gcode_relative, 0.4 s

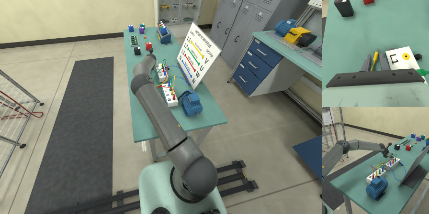R 882 16 38, 70 -11 -71, -15 -99 0, 24. Camera 5 134 652, 58 -13 -80, -22 -98 0

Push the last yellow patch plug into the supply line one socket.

G91 G1 X7.8 Y-1.0 Z-19.8
